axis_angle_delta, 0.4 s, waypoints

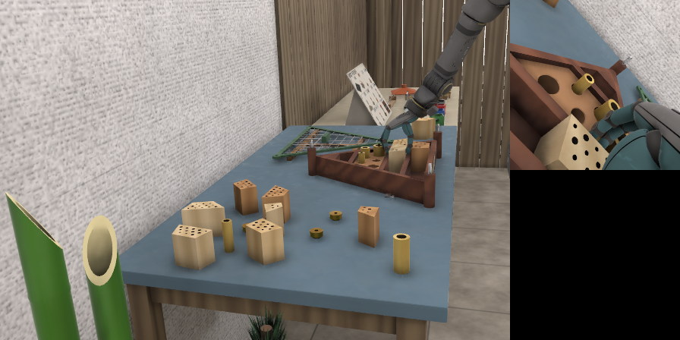R 457 -171 75, 0 0 -100, 100 1 0, 41, tips 13 11 104, 20 65 105, 5 65 105. Base. Camera 291 1367 491, 35 -89 -28, -93 -35 -8

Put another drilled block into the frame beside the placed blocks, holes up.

position: 1.0 4.4 4.0; rotation: -0.66 -0.27 -0.70 0.7; gripper: 5.3; thumb: 0.0 -0.6 0.0; index: 0.0 0.7 0.0; middle: 0.0 0.7 0.0
base: 0.0 0.0 0.0
